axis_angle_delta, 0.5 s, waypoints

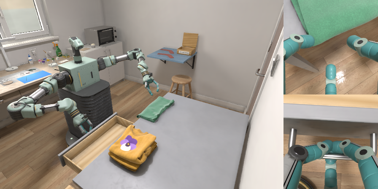R 476 -325 705, 64 5 -77, -32 -89 -32, 0, tips 0 -3 145, 3 6 145, -8 5 145. L 642 205 825, 69 -39 -62, -16 -91 39, 54, tips 0 35 146, 31 -18 147, -31 -17 147. Base. Camera 1257 -802 1483, -51 70 -50, 82 58 -2

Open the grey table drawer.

right position: -2.6 0.1 0.4; rotation: -0.10 0.83 0.55 5.8; gripper: 2.7; thumb: 0.0 2.2 -1.5; index: -2.5 -1.9 -2.4; middle: 2.6 -1.5 -2.2
left position: 0.0 0.0 0.0; rotation: -0.86 0.40 0.33 0.3; gripper: 5.4; thumb: 0.0 0.0 0.0; index: 0.0 0.0 0.0; middle: 0.0 0.0 0.0
base: 0.1 0.0 0.0
